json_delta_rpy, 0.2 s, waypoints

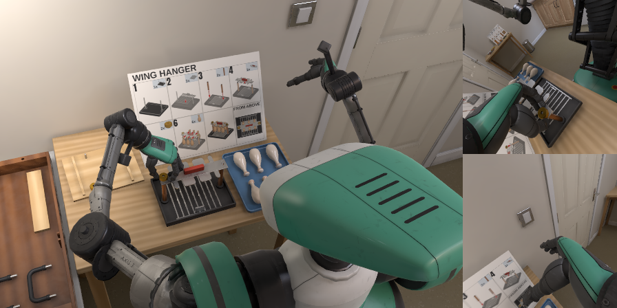R 596 -272 340, 66 40 -64, 51 -86 0, 96, tips 15 -12 123, 21 106 124, 4 106 125, -13 107 122, -28 104 102. L 521 154 129, 1 1 -100, 33 94 1, 23, tips 16 -26 124, 25 -64 125, 6 -64 124, -10 -42 56, -22 -42 51. Base. Camera -262 342 1166, 59 -29 -76, -36 -93 8

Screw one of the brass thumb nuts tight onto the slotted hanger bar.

{"right": {"position": {"x": -0.9, "y": -0.4, "z": 0.5}, "rotation": {"roll": -0.1, "pitch": 0.5, "yaw": 0.0}, "index": {"index_x": 0.0, "index_y": -0.1, "index_z": 0.0}, "ring": {"ring_x": 0.0, "ring_y": -0.1, "ring_z": 0.0}}, "left": {"position": {"x": -1.2, "y": 1.0, "z": -0.6}, "rotation": {"roll": -0.5, "pitch": 0.1, "yaw": 30.5}, "grip": 0.25, "thumb": {"thumb_x": 0.7, "thumb_y": -1.1, "thumb_z": -0.2}, "index": {"index_x": 0.0, "index_y": -1.9, "index_z": 0.4}, "middle": {"middle_x": 0.0, "middle_y": -0.3, "middle_z": 0.1}, "ring": {"ring_x": 0.0, "ring_y": 0.2, "ring_z": -0.1}, "little": {"little_x": 0.6, "little_y": 0.9, "little_z": 1.6}}, "base": {"forward": -0.4, "left": 0.2, "turn_left": 0.0}}
